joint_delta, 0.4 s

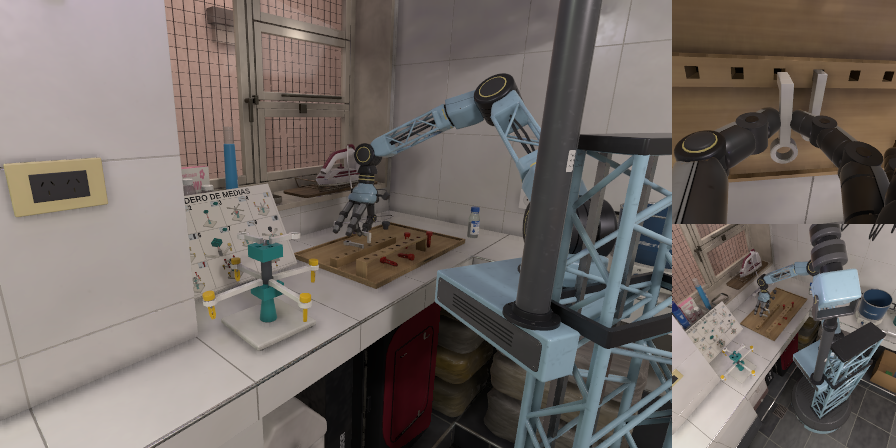R joints 25 54 55 89 -40 63 -78, 762 148 88, -10 10 -99, -45 88 14, 5, tips 0 -14 176, 30 114 165, 0 14 178, -30 114 165. Torso joints 501. Base. Camera -502 727 503, 90 -34 -27, -35 -94 1

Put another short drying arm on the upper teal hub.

R506482513490517526493495t500517493i500487508m500475488r500487508 T499 B500500500
